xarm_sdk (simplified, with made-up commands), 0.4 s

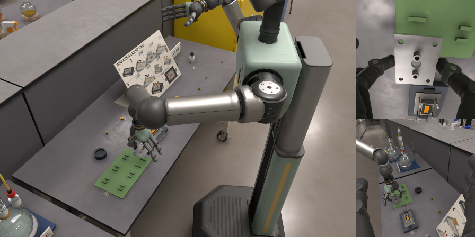R 401 -340 495, 66 74 -7, 74 -67 -5, 126, tips 0 -75 145, 23 74 147, 0 74 147, -23 74 147. L 515 77 74, 0 0 -100, 92 -39 0, 51, tips 0 36 145, 23 -78 145, 0 -33 146, -23 -78 145. Base. Camera 284 1030 1146, 6 -74 -67, -100 -8 0
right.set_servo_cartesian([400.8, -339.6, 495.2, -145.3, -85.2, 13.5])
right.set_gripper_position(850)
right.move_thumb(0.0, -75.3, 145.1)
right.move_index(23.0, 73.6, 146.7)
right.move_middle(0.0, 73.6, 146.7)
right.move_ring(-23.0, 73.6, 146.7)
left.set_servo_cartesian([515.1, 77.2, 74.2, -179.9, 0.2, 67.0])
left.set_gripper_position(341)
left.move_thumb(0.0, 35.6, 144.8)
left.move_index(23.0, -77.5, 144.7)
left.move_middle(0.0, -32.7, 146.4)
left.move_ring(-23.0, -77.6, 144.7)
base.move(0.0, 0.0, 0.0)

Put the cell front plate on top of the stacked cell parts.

right.set_servo_cartesian([401.0, -340.4, 494.8, -145.9, -85.2, 14.0])
left.set_servo_cartesian([500.8, -13.5, 83.3, -179.8, 0.2, 66.9])
left.set_gripper_position(241)
left.move_thumb(0.0, 24.2, 142.0)
left.move_index(23.0, -77.6, 144.6)
left.move_middle(0.0, -16.1, 142.3)
left.move_ring(-23.0, -77.7, 144.7)
base.move(0.1, 0.1, 0.0)
